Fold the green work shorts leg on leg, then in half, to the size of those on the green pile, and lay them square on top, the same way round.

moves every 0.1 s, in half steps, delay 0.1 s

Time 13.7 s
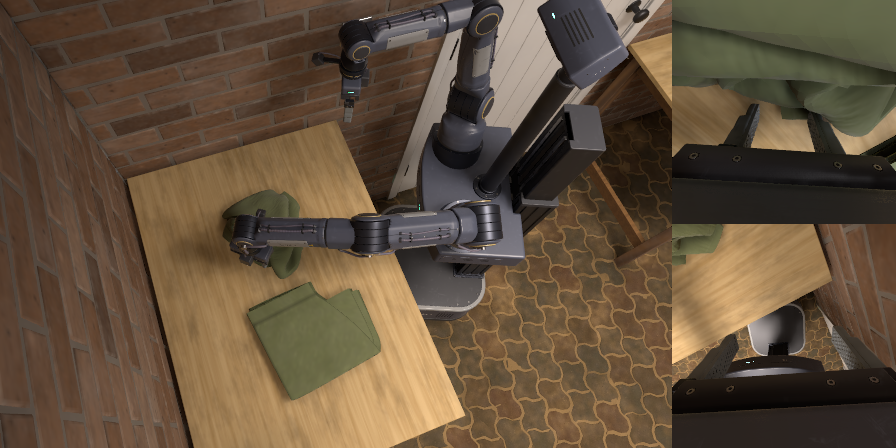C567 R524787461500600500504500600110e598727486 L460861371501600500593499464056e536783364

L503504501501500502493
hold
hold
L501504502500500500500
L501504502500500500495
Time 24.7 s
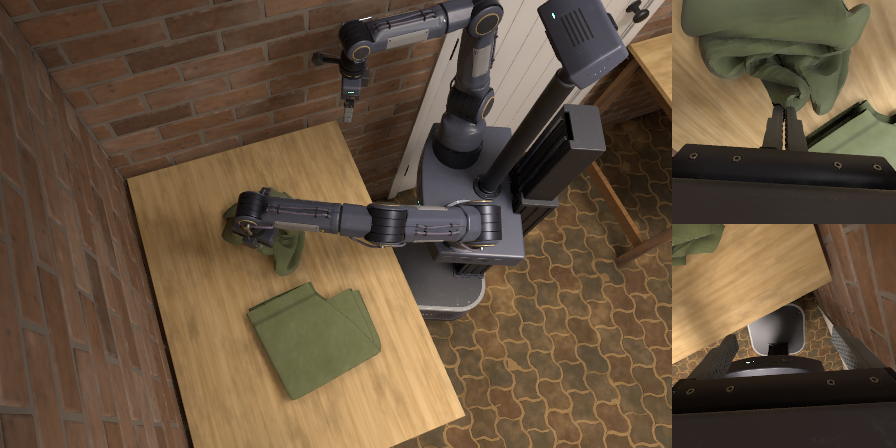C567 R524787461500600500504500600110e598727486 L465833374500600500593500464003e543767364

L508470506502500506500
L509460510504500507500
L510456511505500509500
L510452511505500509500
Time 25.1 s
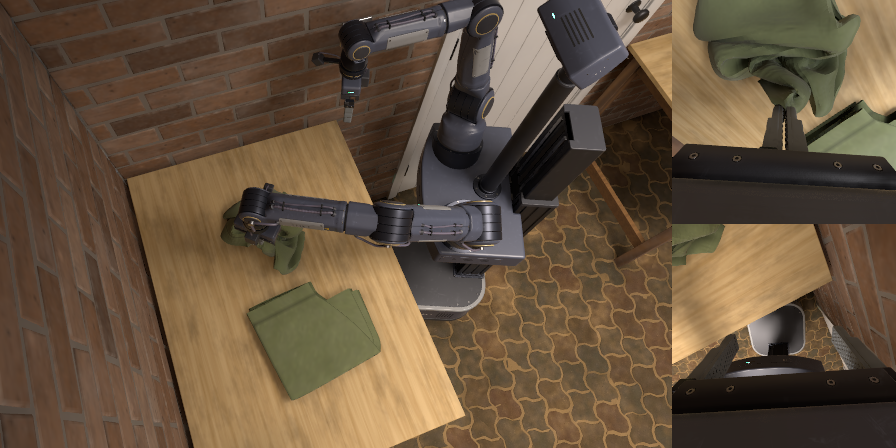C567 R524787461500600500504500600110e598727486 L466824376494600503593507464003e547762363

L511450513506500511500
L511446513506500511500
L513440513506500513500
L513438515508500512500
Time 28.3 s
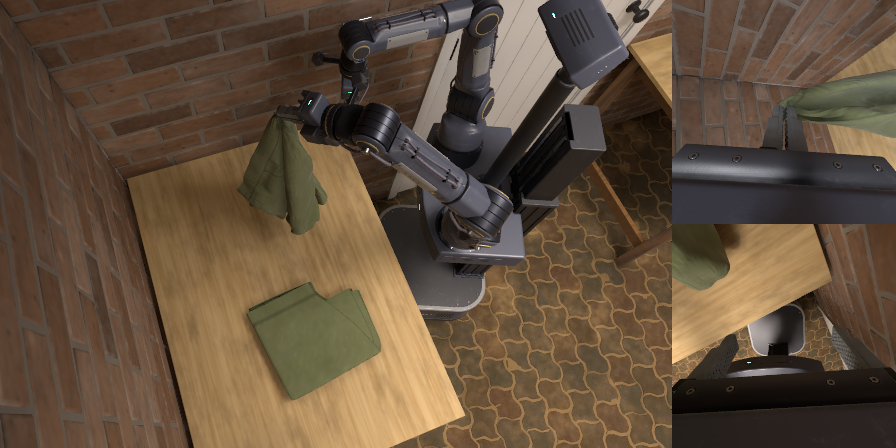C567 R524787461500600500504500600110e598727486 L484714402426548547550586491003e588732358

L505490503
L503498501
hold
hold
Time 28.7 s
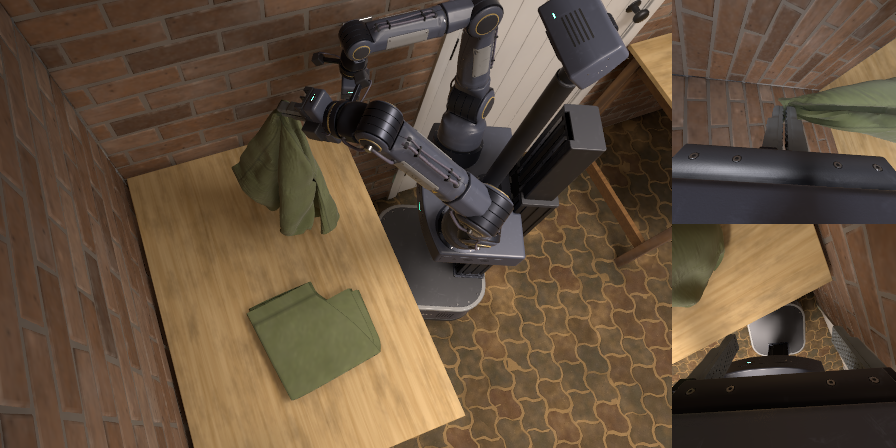C567 R524787461500600500504500600110e598727486 L484713402426548547550586491003e588732358

hold
hold
hold
hold
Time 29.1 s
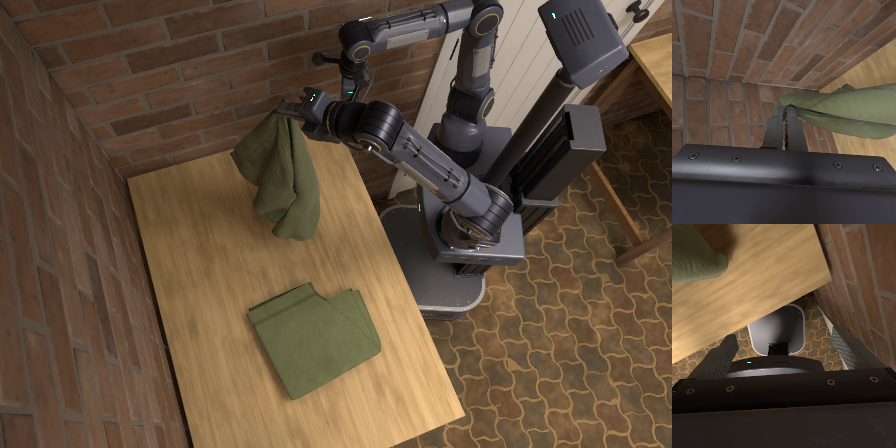C567 R524787461500600500504500600110e598727486 L484713402426548547550586491003e588732358

hold
hold
L503496501501500502500
hold
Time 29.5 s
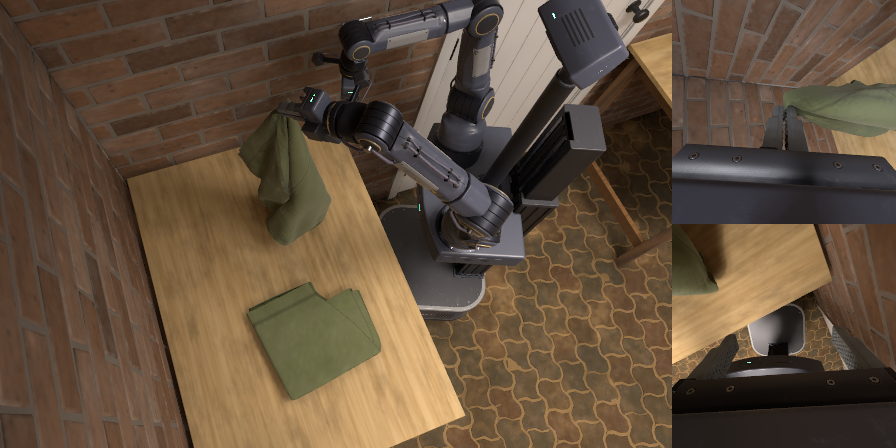C567 R524787461500600500504500600110e598727486 L484713402426547547549586491003e588732358

L504498501
L504498501
hold
hold
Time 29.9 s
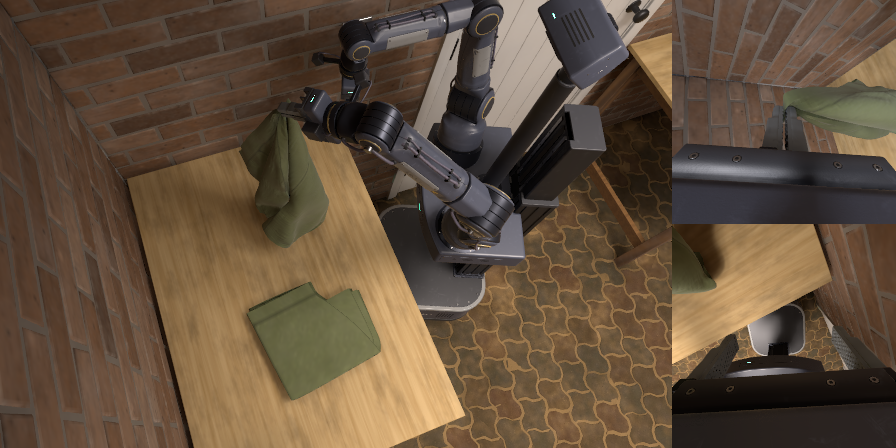C567 R524787461500600500504500600110e598727486 L484713402425547547549586491003e589732358

hold
hold
hold
hold
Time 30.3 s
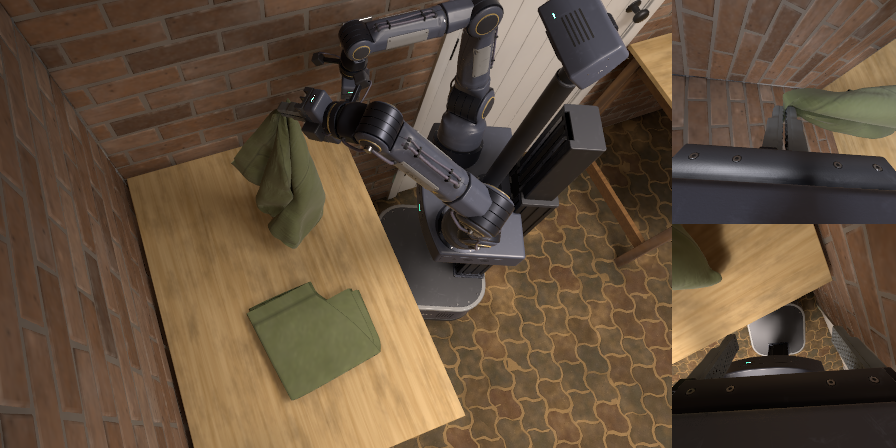C567 R524787461500600500504500600110e598727486 L484713402425547547549586491003e589732358

hold
hold
hold
hold
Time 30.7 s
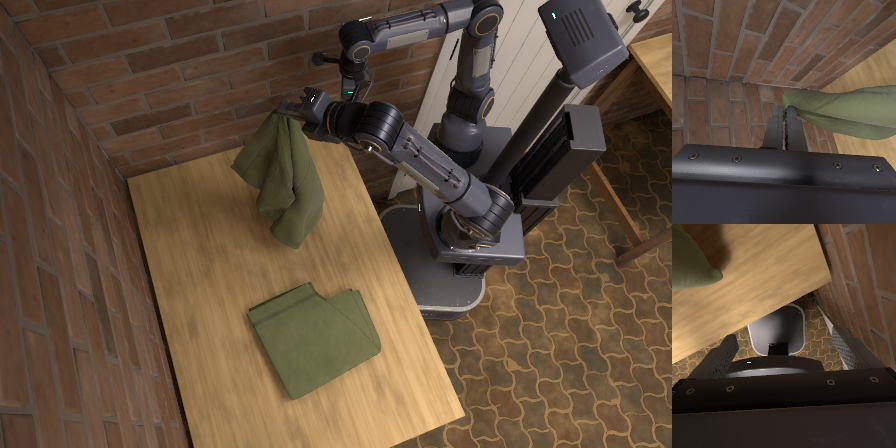C567 R524787461500600500504500600110e598727486 L484713402425547547549586491003e589732358

hold
hold
hold
hold
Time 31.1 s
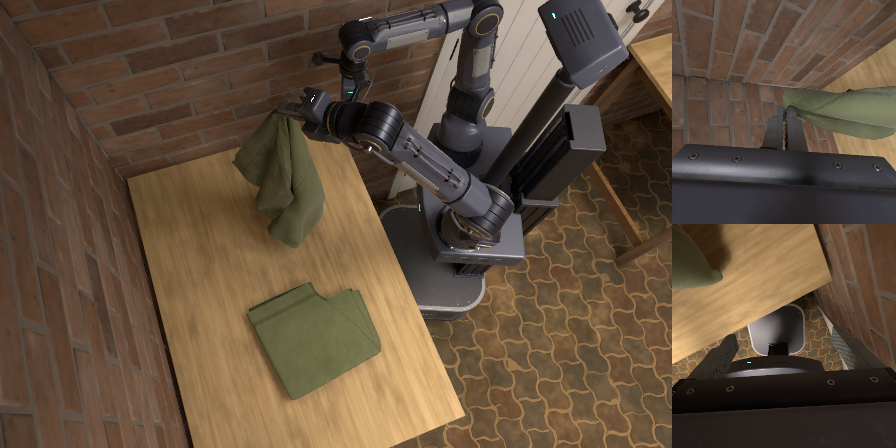C567 R524787461500600500504500600110e598727486 L484713402425547547549586491003e589732358

hold
hold
hold
hold
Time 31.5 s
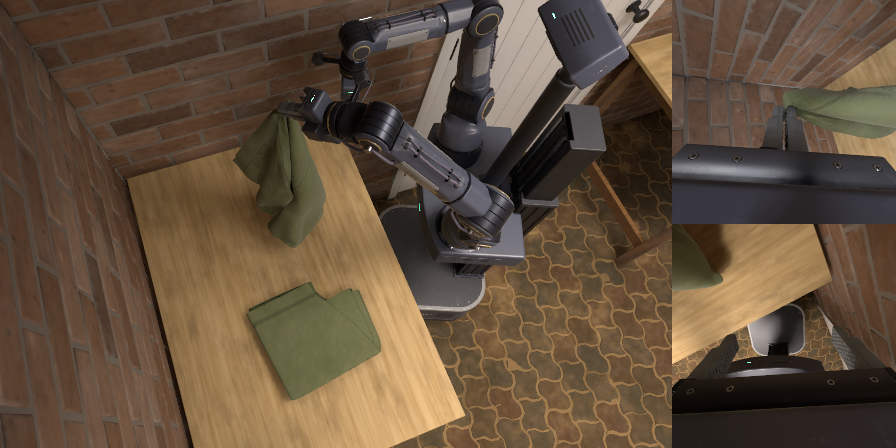C567 R524787461500600500504500600110e598727486 L484713402425547547549586491003e589732358

hold
hold
hold
hold
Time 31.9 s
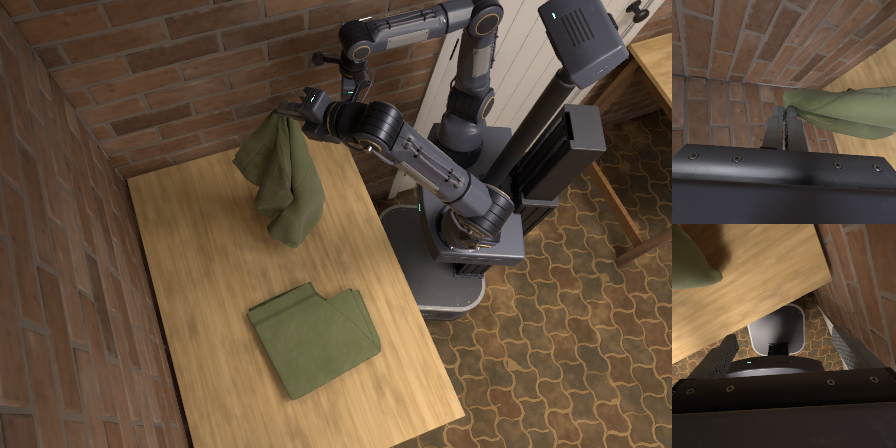C567 R524787461500600500504500600110e598727486 L484713402425547547549586491003e589732358

hold
hold
hold
hold
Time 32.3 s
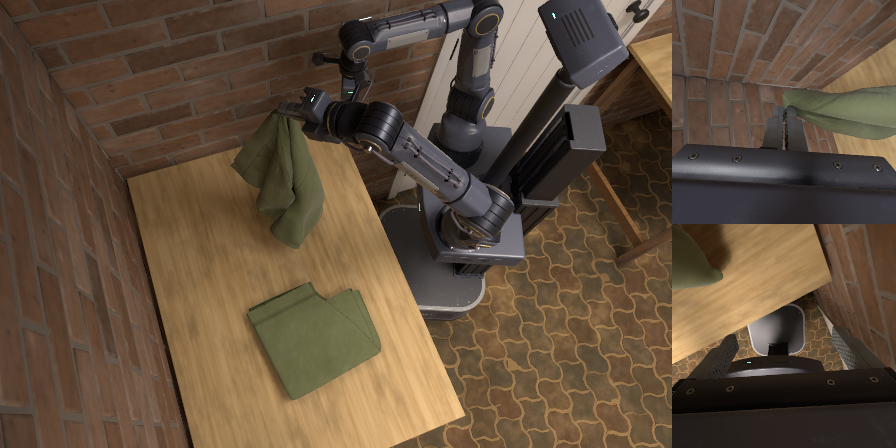C567 R524787461500600500504500600110e598727486 L484713402425547547549586491003e589732358

hold
hold
hold
hold
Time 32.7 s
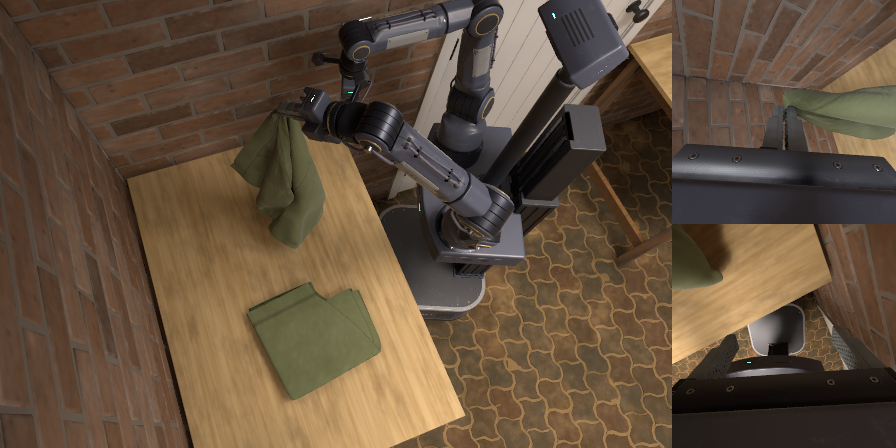C567 R524787461500600500504500600110e598727486 L484713402425547547549586491003e589732358

hold
hold
hold
hold
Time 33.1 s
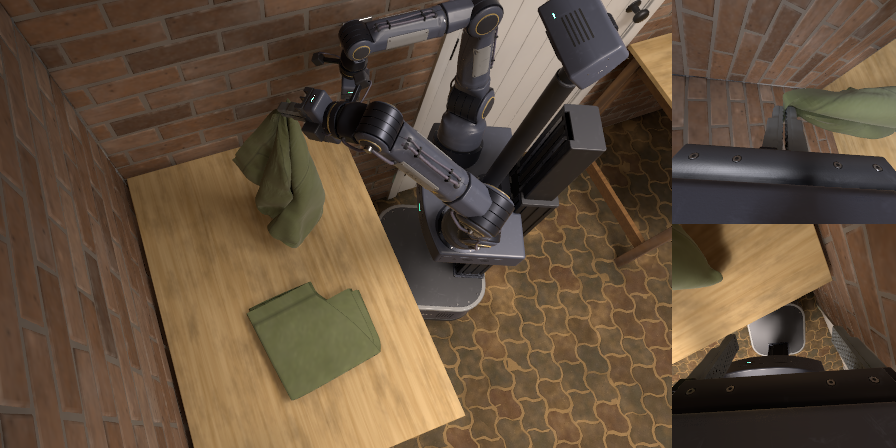C567 R524787461500600500504500600110e598727486 L484713402425547547549586491003e589732358

hold
hold
hold
R503498497499496503500 L507496496503502501500
R503496495497494505500 L512494492503504501500
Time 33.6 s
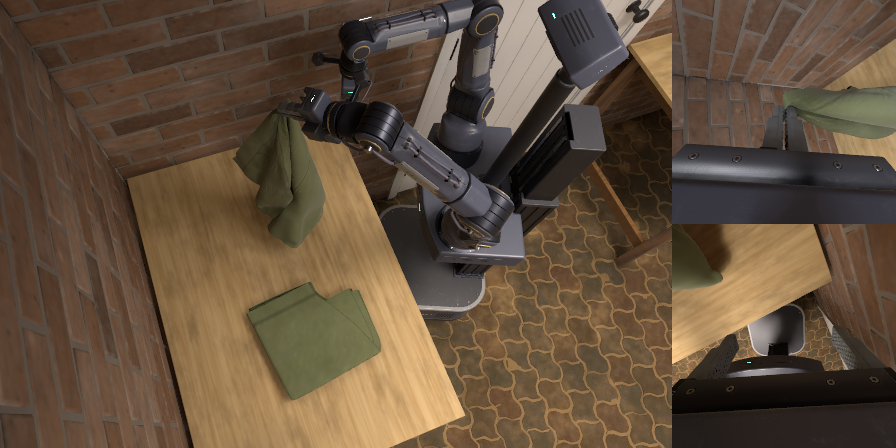C567 R524787461500600500504500600110e598727486 L484713402426547547549586491003e589732357

R504496492496492508500 L515492489503506503500
R503496491494490508500 L515492489503508503500
R503496489494488508500 L517492486503508503500
R503496491495488510497 L516492484505508503500
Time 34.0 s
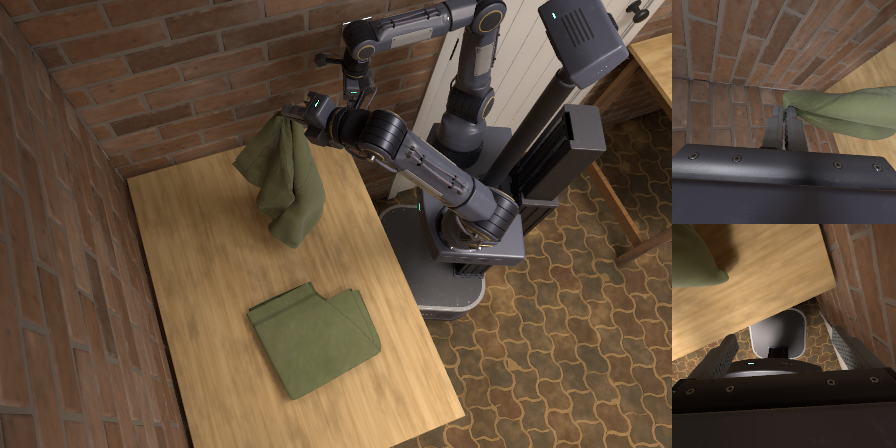C567 R524786459495600496497504600110e601726489 L487712399427545552548587491003e592732355

R503496489493488511500 L520492483505510503500
R504496486493486511500 L522490482505510503500
R504496486493486511496 L519490481504510505500
R502494487493486511500 L521490481504510505500
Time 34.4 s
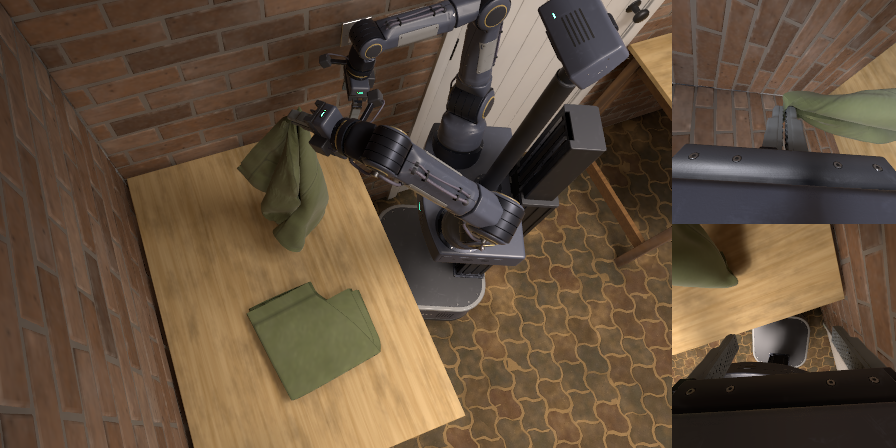C567 R524786456488599491487508599106e604726492 L490711395430542558545589490003e595732353

R502494487494484513500 L523490480506510504500
R504494486492484513497 L523490480506512504500
R503494484492484513500 L524488477505512503500
R503494484492482513500 L524488477505512503500
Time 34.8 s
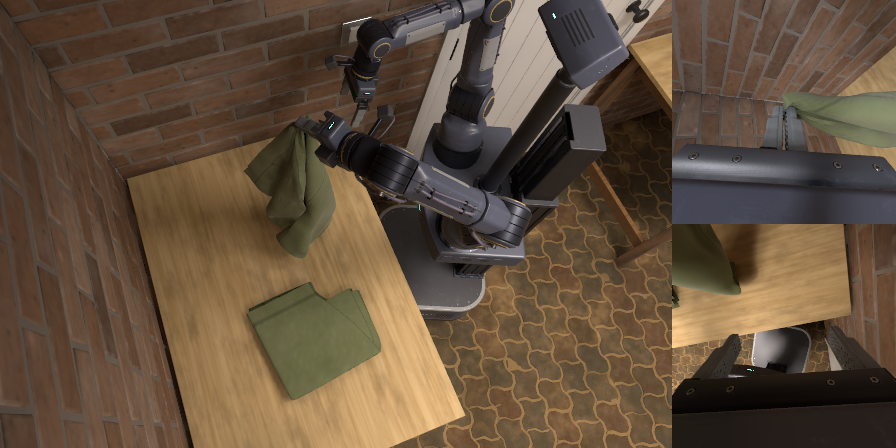C567 R524785453481597483474512596103e607726496 L495709391434538565542590490003e598732351

R505494484492482513500 L524488475506512504500
R505494484492482513500 L525488475508512506500
R505492482490482516500 L526488477506512504500
R505492482490482516496 L526490477506514504500
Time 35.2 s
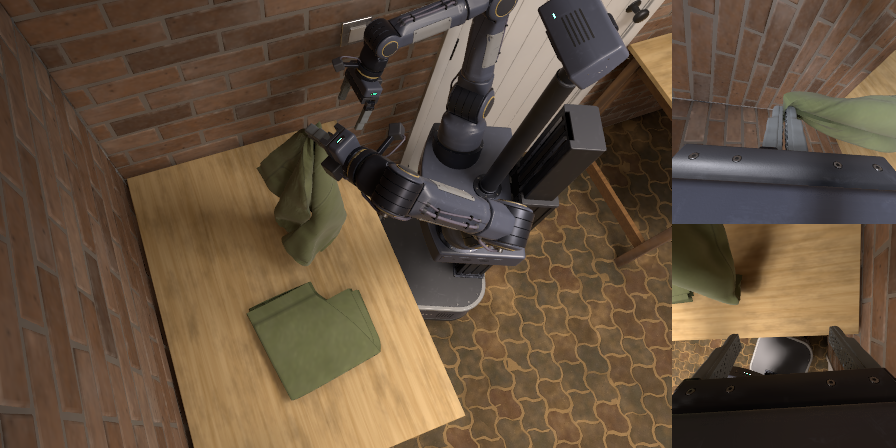C567 R525784449474593474460514591103e610726501 L500707385439533572538592490003e599732349

R505492484490482514500 L526490477506514504500
R505492482492482513495 L525490475506514504500
R505492482492482515500 L527488474508514504500
R505494482490482516500 L525488475508512504500
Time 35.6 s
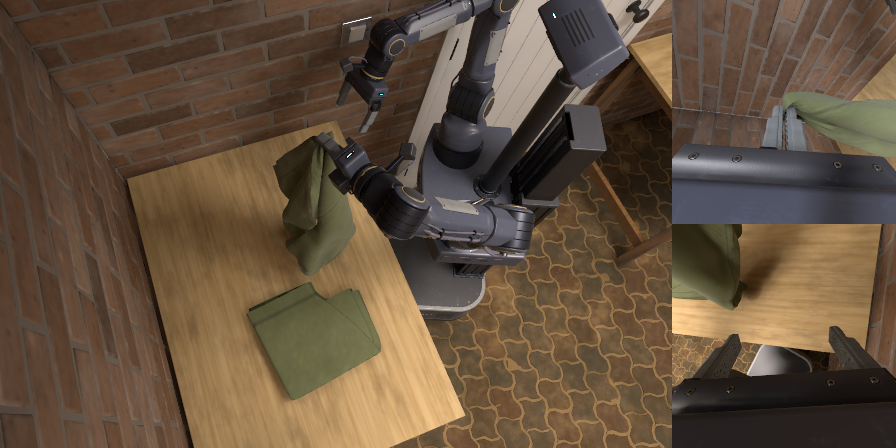C567 R525782445468588464446515583098e613727504 L505705380446528579534593490003e599733348

R505492484490482514500 L525488475506512504500
R505492484490482514497 L527488474506514504500
R505492482492480515500 L527488474506514504500
R505492484492482515500 L526490477506512504500
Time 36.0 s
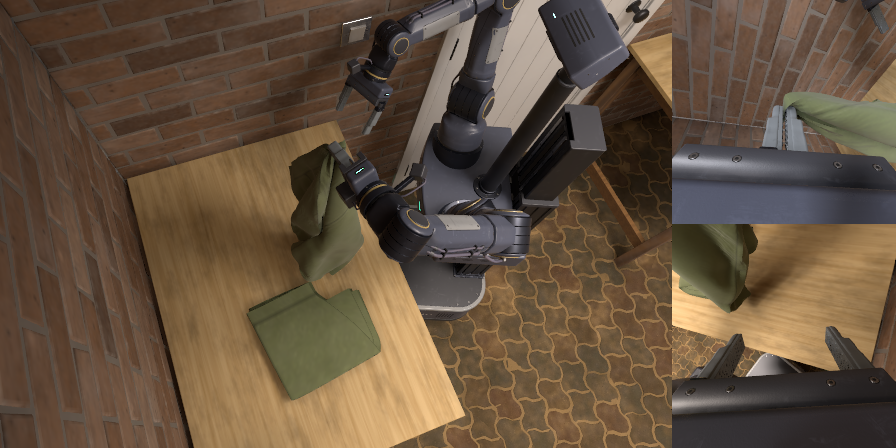C567 R526781441465581453434514574095e615727507 L510703374454523585531595491003e598735345

R505492484492484513500 L524490477506512504500
R507492483492482513497 L524488477508512504500
R507492483492482513500 L524490477508512504500
R506492485492484513500 L524490477506512504500
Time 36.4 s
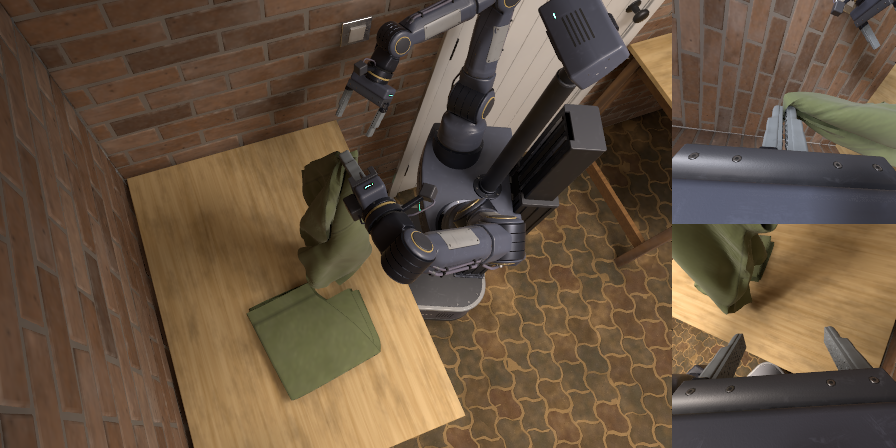C567 R527779437464574443423511563092e616728508 L515702368461518590527596493003e596737342

R506494487491484511500 L525490479506512504500
R506494487491484511500 L523490480505512503500
R506492487493486511500 L522490482505510503500
R506492487493488511497 L520490483505510503500
